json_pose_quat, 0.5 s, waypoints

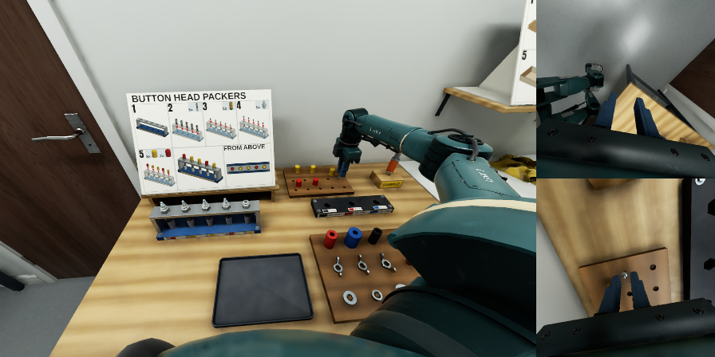R 477 -587 48, -2 -2 -100, -90 43 1, 17. L 329 330 237, 0 1 -100, 100 0 0, 29. Base. Head -30 39. Camera 103 -43 498, 67 -39 -63, -51 -86 0
{"right": {"position": [0.477, -0.587, 0.048], "rotation": [0.012, 0.535, -0.845, 0.003], "gripper": 0.017}, "left": {"position": [0.329, 0.330, 0.237], "rotation": [0.001, -0.708, -0.706, -0.004], "gripper": 0.029}, "base": [0.000, 0.000, 0.000], "head": [-0.530, 0.680]}

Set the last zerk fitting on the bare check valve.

{"right": {"position": [0.477, -0.588, 0.027], "rotation": [0.010, 0.535, -0.845, 0.003]}, "left": {"position": [0.330, 0.330, 0.238]}}
